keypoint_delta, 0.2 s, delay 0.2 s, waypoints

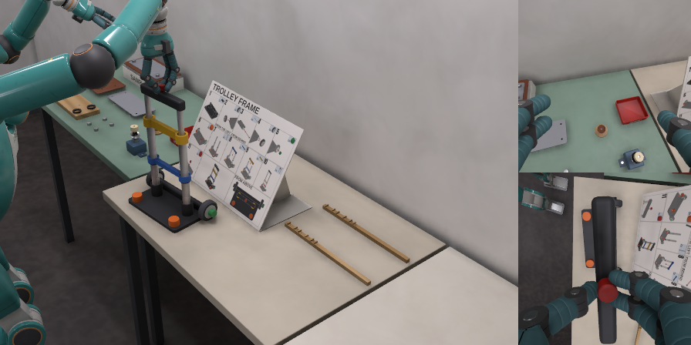R -257 688 1569, 1 100 0, 70 0 71, 7, tips 0 -13 145, 12 12 145, -12 11 145. L -451 681 2000, 72 63 28, 36 0 -93, 105, tips 0 62 146, 12 -60 146, -12 -60 146. Base. Camera 1823, 0 52 86, 100 1 0

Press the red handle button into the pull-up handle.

R500504500488501488511500511t500492500i500510501m500510501 L500500500501501496498501505t500501500i500501500m500501500 B501500500
